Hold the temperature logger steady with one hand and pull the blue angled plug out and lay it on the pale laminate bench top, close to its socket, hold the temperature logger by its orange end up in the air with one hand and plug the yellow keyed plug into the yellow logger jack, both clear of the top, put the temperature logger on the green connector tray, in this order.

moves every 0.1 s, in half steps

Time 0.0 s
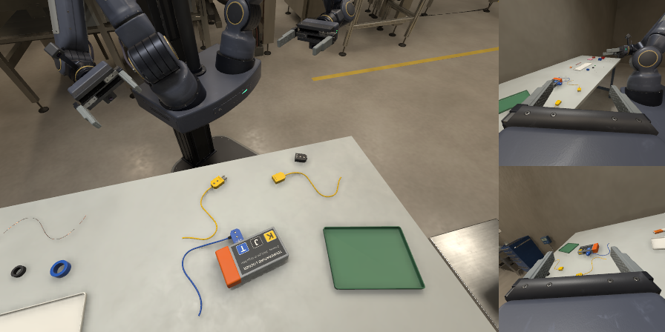C553 R427585360569507428430530436110e397514442 L535581416431507428429513569110e545517499

hold
R502500498502500502500 L498500498502498498500
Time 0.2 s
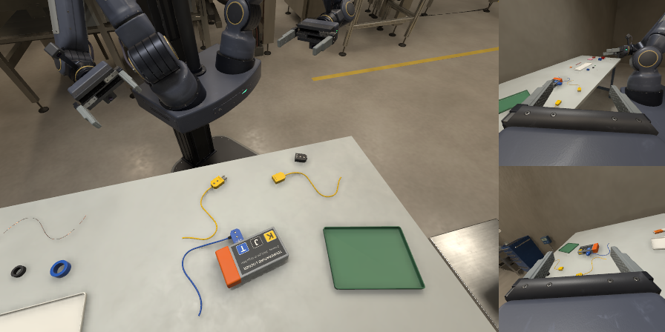C553 R428585360569507428430530436110e397514442 L535581416431507428429513569110e545517499

R507502495501498504500 L498504491504496499495
R516504491504496511500 L498510481509492496500
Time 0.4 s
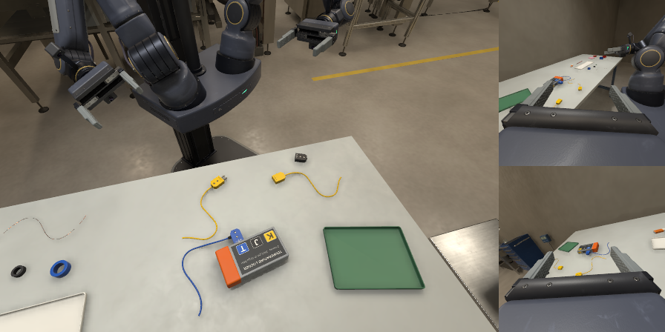C553 R429585359569509429429529435110e398514441 L535581414433509427427512568110e544516499

R526506485506492518500 L498514471516488493491
R537508480509490525500 L499518461522482493500
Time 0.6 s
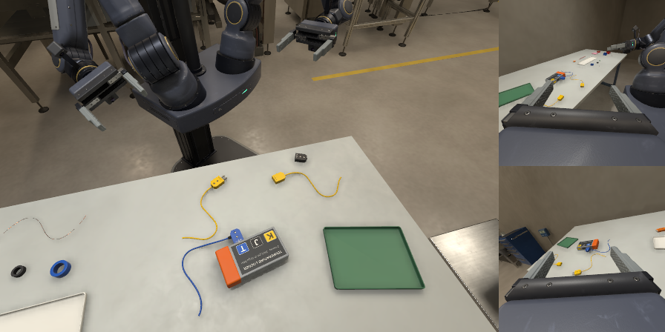C553 R432586357571517431430525434110e401512440 L535583411437516424424509565106e543516498

R545508475510488529497 L496522452526478492486
R545510475510488529500 L497526450529476490500
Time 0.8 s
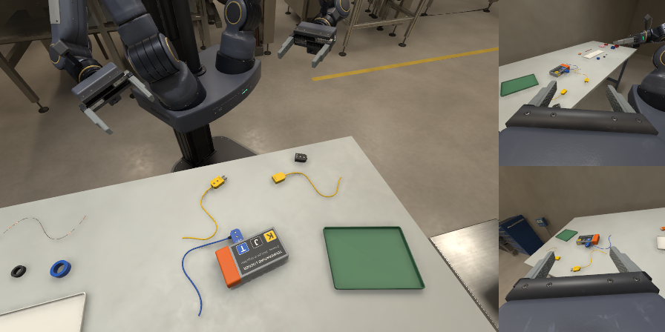C553 R437587354571527435430520431107e405510439 L534586405444525421420506559096e541514498

R547510474511486531500 L497526450529476488496
R547510474511486531500 L497526450529476488500
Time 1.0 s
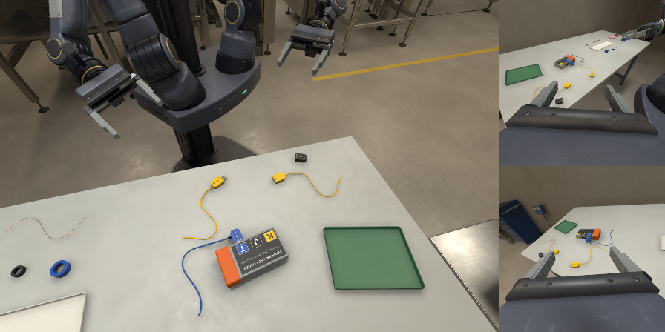C553 R442588351571538441432515429107e408509439 L534589400452536420415503553092e538513497

R547510474511486533500 L499524451529476488495
R545510473511486533500 L499526451529476488500
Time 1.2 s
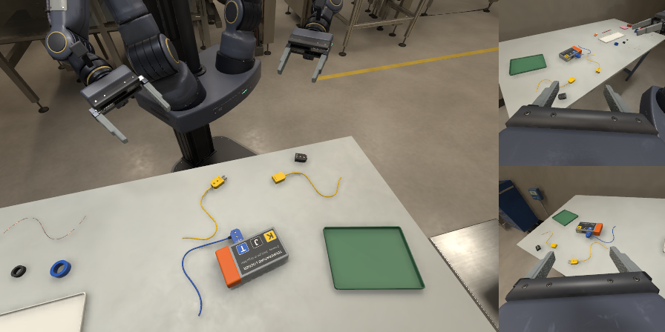C553 R447590349568549446434510426107e409509439 L534591395460546421411501546087e536512495

R545510473511488533497 L496526452529476490495
R543510471510486531500 L489526446526476492500
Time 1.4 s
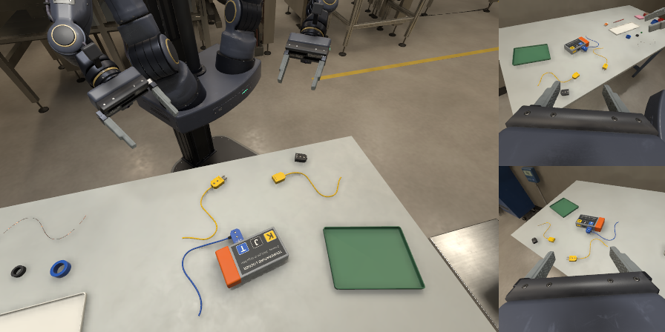C553 R452591346564559451436506423107e410508436 L533594389468556423407500538082e534511492

R544510469508484526496 L483526439520476492495
R541516462507480522500 L471530428515476495500
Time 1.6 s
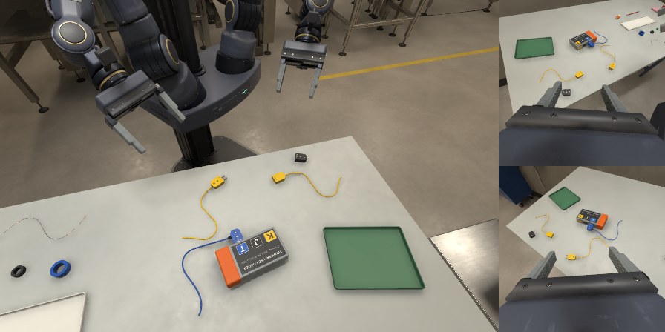C553 R456592342561567457441502419103e412506430 L531597382477562425405500530077e532510486

R539522455504476517500 L463532420509476498495
R537530445502472511500 L456532414506476499500
